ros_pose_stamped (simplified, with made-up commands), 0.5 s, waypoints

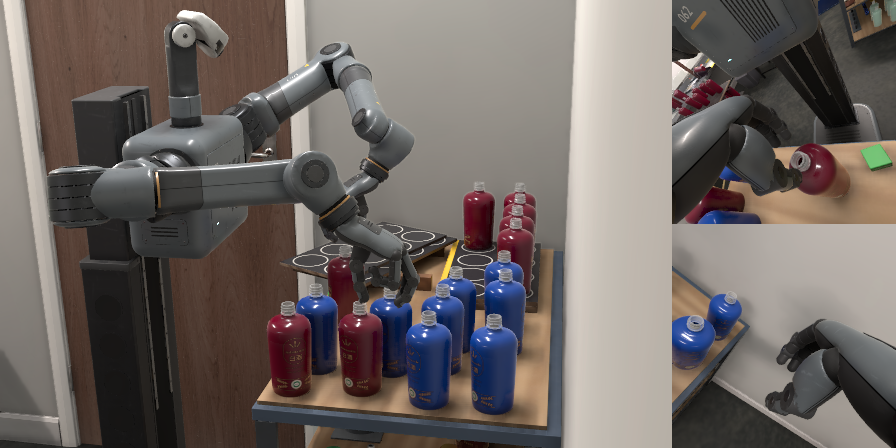R 521 -409 275, 0 0 -100, 100 0 0, 40, tips 17 18 124, 26 75 125, 6 75 124, -13 40 67. L 356 85 214, -1 0 -100, 87 50 -1, 40, tips 17 -18 124, 26 -75 125, 6 -75 124, -13 -40 67. Base. Camera 755 -1728 803, -22 93 -29, 98 22 -3
right_pose: {position: {x: 0.5213, y: -0.4091, z: 0.2753}, orientation: {x: 0.706, y: 0.708, z: -0.001, w: 0.002}}
right_gripper: {position: 0.0403}
right_thumb: {thumb_x: 0.0171, thumb_y: 0.0182, thumb_z: 0.1240}
right_index: {index_x: 0.0261, index_y: 0.0748, index_z: 0.1248}
right_middle: {middle_x: 0.0056, middle_y: 0.0752, middle_z: 0.1243}
right_ring: {ring_x: -0.0131, ring_y: 0.0404, ring_z: 0.0669}
left_pose: {position: {x: 0.3562, y: 0.0854, z: 0.2143}, orientation: {x: -0.502, y: -0.865, z: 0.003, w: 0.001}}
left_gripper: {position: 0.0404}
left_thumb: {thumb_x: 0.0169, thumb_y: -0.0182, thumb_z: 0.1236}
left_index: {index_x: 0.0261, index_y: -0.0751, index_z: 0.1247}
left_middle: {middle_x: 0.0056, middle_y: -0.0751, middle_z: 0.1242}
left_ring: {ring_x: -0.0131, ring_y: -0.0404, ring_z: 0.0667}
base: {forward: 0.0000, left: 0.0000, turn_left: 0.000}

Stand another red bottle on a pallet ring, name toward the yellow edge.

right_pose: {position: {x: 0.5215, y: -0.4089, z: 0.2753}, orientation: {x: 0.706, y: 0.708, z: -0.001, w: 0.002}}
right_thumb: {thumb_x: 0.0172, thumb_y: 0.0180, thumb_z: 0.1240}
right_index: {index_x: 0.0262, index_y: 0.0750, index_z: 0.1248}
right_middle: {middle_x: 0.0056, middle_y: 0.0756, middle_z: 0.1246}
right_ring: {ring_x: -0.0131, ring_y: 0.0402, ring_z: 0.0674}
left_pose: {position: {x: 0.3552, y: 0.0861, z: 0.1790}, orientation: {x: -0.502, y: -0.865, z: 0.003, w: 0.002}}
left_gripper: {position: 0.0282}
left_thumb: {thumb_x: 0.0169, thumb_y: -0.0248, thumb_z: 0.1236}
left_index: {index_x: 0.0259, index_y: -0.0686, index_z: 0.1247}
left_middle: {middle_x: 0.0056, middle_y: -0.0700, middle_z: 0.1242}
left_ring: {ring_x: -0.0133, ring_y: -0.0403, ring_z: 0.0659}
